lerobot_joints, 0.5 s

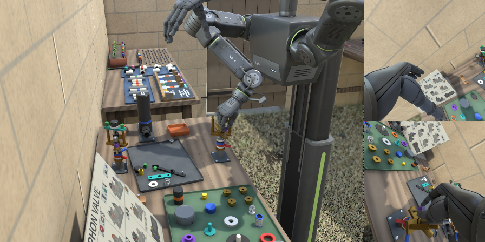R joints 106 -15 -124 123 54 -81 127, 318 75 996, 8 -19 -98, 95 31 2, 2, tips 13 29 104, 13 50 105, 5 37 55, -9 36 49, -18 34 44. L joints 152 53 -130 85 108 -73 24, 542 341 1389, 0 0 -100, -100 0 0, 81, tips 13 10 103, 18 -89 104, 3 -90 105, -11 -90 102, -24 -88 86. Torso joints 837. Base. Camera 785 1095 1522, -26 -88 -40, -96 29 -3
{"right_j1.pos": 106.0, "right_j2.pos": -15.2, "right_j3.pos": -124.0, "right_j4.pos": 123.4, "right_j5.pos": 54.0, "right_j6.pos": -80.8, "right_j7.pos": 127.0, "right_grip.pos": 3, "right_thumb_x.pos": 12.7, "right_thumb_y.pos": 28.8, "right_thumb_z.pos": 104.1, "right_index_x.pos": 13.2, "right_index_y.pos": 50.4, "right_index_z.pos": 105.3, "right_middle_x.pos": 5.4, "right_middle_y.pos": 37.4, "right_middle_z.pos": 55.2, "right_ring_x.pos": -8.8, "right_ring_y.pos": 35.7, "right_ring_z.pos": 48.8, "right_little_x.pos": -18.4, "right_little_y.pos": 34.1, "right_little_z.pos": 44.5, "left_j1.pos": 152.4, "left_j2.pos": 52.6, "left_j3.pos": -130.4, "left_j4.pos": 84.9, "left_j5.pos": 107.6, "left_j6.pos": -72.5, "left_j7.pos": 24.2, "left_grip.pos": 100, "left_thumb_x.pos": 12.6, "left_thumb_y.pos": 10.3, "left_thumb_z.pos": 103.3, "left_index_x.pos": 17.7, "left_index_y.pos": -89.0, "left_index_z.pos": 104.3, "left_middle_x.pos": 3.3, "left_middle_y.pos": -89.5, "left_middle_z.pos": 105.3, "left_ring_x.pos": -10.5, "left_ring_y.pos": -90.1, "left_ring_z.pos": 102.1, "left_little_x.pos": -23.6, "left_little_y.pos": -87.9, "left_little_z.pos": 85.7, "t1.pos": 837.5, "forward.pos": 0.0, "left.pos": 0.0, "turn_left.pos": 0.0}

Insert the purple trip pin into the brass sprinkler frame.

{"right_j1.pos": 102.8, "right_j2.pos": -16.9, "right_j3.pos": -127.0, "right_j4.pos": 121.2, "right_j5.pos": 51.6, "right_j6.pos": -81.2, "right_j7.pos": 128.7, "right_grip.pos": 0, "right_thumb_x.pos": 13.0, "right_thumb_y.pos": 35.8, "right_thumb_z.pos": 102.1, "right_index_x.pos": 14.1, "right_index_y.pos": 43.3, "right_index_z.pos": 103.3, "right_middle_x.pos": 5.3, "right_middle_y.pos": 37.4, "right_middle_z.pos": 55.4, "right_ring_x.pos": -8.8, "right_ring_y.pos": 35.8, "right_ring_z.pos": 48.8, "right_little_x.pos": -18.1, "right_little_y.pos": 34.1, "right_little_z.pos": 44.5, "left_j1.pos": 152.4, "left_j2.pos": 52.6, "left_j3.pos": -130.4, "left_j4.pos": 84.9, "left_j5.pos": 107.6, "left_j6.pos": -72.5, "left_j7.pos": 24.2, "left_grip.pos": 100, "left_thumb_x.pos": 12.6, "left_thumb_y.pos": 10.3, "left_thumb_z.pos": 103.3, "left_index_x.pos": 17.7, "left_index_y.pos": -89.0, "left_index_z.pos": 104.3, "left_middle_x.pos": 3.3, "left_middle_y.pos": -89.5, "left_middle_z.pos": 105.3, "left_ring_x.pos": -10.5, "left_ring_y.pos": -90.1, "left_ring_z.pos": 102.1, "left_little_x.pos": -23.6, "left_little_y.pos": -87.9, "left_little_z.pos": 85.7, "t1.pos": 837.5, "forward.pos": 0.0, "left.pos": 0.0, "turn_left.pos": 0.0}
